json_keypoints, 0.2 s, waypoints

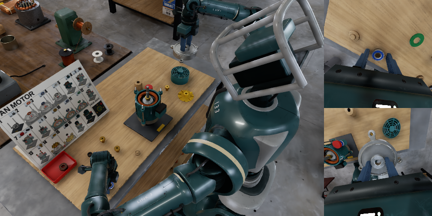R 437 -290 330, 1 0 -100, -1 -100 0, 40. L 382 334 26, 0 0 -100, 37 -93 0, 48. Base. Camera -4 547 979, 36 -54 -76, -81 -58 3
{"right": {"points": [436.1, -289.5, 450.1, 437.4, -259.9, 330.0, 436.6, -319.4, 330.1]}, "left": {"points": [381.7, 333.7, 145.6, 394.8, 301.9, 25.7, 369.7, 365.6, 25.5]}, "base": [0.0, 0.0, 0.000]}

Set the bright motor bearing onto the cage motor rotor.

{"right": {"points": [435.9, -290.3, 450.9, 437.1, -279.5, 330.9, 436.8, -299.5, 330.8]}, "left": {"points": [381.3, 334.3, 146.4, 385.7, 324.9, 26.4, 378.2, 343.9, 26.4]}, "base": [-0.5, 0.3, 0.000]}
